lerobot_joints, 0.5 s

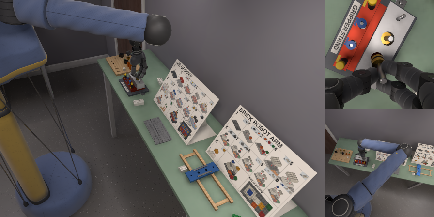R joints 83 53 -107 116 -64 -18 141, 659 -276 104, 13 7 -99, 98 13 14, 0, tips 0 -11 176, 15 12 178, -15 6 176. Torso joints 911. Base. Camera -207 -1364 1004, 54 54 -65, 73 -69 4
{"j1.pos": 83.2, "j2.pos": 52.9, "j3.pos": -107.1, "j4.pos": 115.6, "j5.pos": -63.5, "j6.pos": -18.1, "j7.pos": 141.0, "grip.pos": 0, "thumb_x.pos": 0.0, "thumb_y.pos": -11.4, "thumb_z.pos": 176.5, "index_x.pos": 15.2, "index_y.pos": 11.6, "index_z.pos": 177.7, "middle_x.pos": -15.2, "middle_y.pos": 5.6, "middle_z.pos": 176.0, "t1.pos": 911.2, "forward.pos": 0.0, "left.pos": 0.0, "turn_left.pos": 0.0}

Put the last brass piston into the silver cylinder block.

{"j1.pos": 82.9, "j2.pos": 52.7, "j3.pos": -107.1, "j4.pos": 115.9, "j5.pos": -63.3, "j6.pos": -18.8, "j7.pos": 141.3, "grip.pos": 0, "thumb_x.pos": 0.0, "thumb_y.pos": -6.2, "thumb_z.pos": 174.3, "index_x.pos": 15.2, "index_y.pos": 2.2, "index_z.pos": 174.0, "middle_x.pos": -15.2, "middle_y.pos": 5.0, "middle_z.pos": 175.7, "t1.pos": 911.3, "forward.pos": 0.0, "left.pos": -0.1, "turn_left.pos": 0.0}
